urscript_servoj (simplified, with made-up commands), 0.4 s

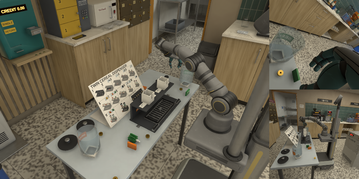R joints 12 48 -17 49 -23 103 115, 469 -263 230, -5 -4 -100, -80 -60 7, 40, tips 13 13 105, 20 65 105, 5 65 105. Torso joints 476. Base. Camera -21 898 887, 49 -66 -57, -81 -59 -1
servoj([0.2116, 0.8412, -0.3045, 0.8521, -0.4093, 1.8002, 2.0157])
rq_move(130)
set_thumb([0.013, 0.013, 0.105])
set_index([0.020, 0.065, 0.105])
set_middle([0.005, 0.065, 0.105])
set_torso([0.476])
set_base([0.000, 0.000, 0.0000])

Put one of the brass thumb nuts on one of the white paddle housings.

servoj([0.5133, 0.9512, -0.0562, 0.7456, -0.4604, 1.8678, 2.2333])
rq_move(128)
set_torso([0.475])
